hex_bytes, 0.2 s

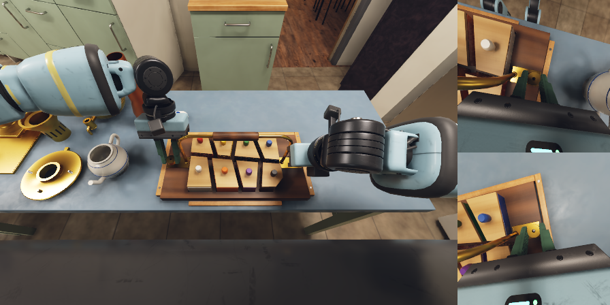R 188 412 231, -1 91 41, 100 0 1, 23. L -156 413 234, -1 91 -41, -100 -1 0, 24. Base. Head 0 58. Camera 1199, 0 85 52, 100 0 0

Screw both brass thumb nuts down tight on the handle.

8008038008377FF78AA778027FD8008347F178DAFF800800800800800
